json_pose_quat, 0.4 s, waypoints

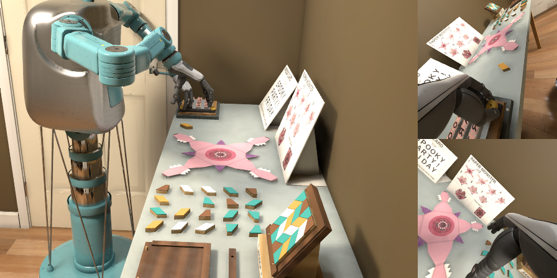R 420 -182 258, 0 0 -100, 100 0 0, 96, tips 15 -12 123, 21 106 124, 4 106 125. L 338 395 51, 0 0 -100, -77 64 1, 14, tips 20 -32 124, 25 -62 126, 5 -59 124. Base. Camera 534 -1653 733, -3 92 -38, 100 5 3
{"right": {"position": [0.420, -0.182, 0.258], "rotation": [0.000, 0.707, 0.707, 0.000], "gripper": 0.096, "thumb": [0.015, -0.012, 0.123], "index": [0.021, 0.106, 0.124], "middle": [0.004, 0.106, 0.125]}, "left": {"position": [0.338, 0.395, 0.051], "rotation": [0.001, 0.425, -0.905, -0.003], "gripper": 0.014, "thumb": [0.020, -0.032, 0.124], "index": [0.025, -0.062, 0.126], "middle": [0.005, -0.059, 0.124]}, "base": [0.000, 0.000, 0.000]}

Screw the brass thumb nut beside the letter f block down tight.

{"right": {"position": [0.419, -0.182, 0.257]}, "left": {"position": [0.337, 0.394, 0.051], "rotation": [0.000, 0.320, -0.948, -0.003], "gripper": 0.000, "thumb": [0.017, -0.064, 0.109], "index": [0.021, -0.042, 0.118], "middle": [0.006, -0.047, 0.117]}}
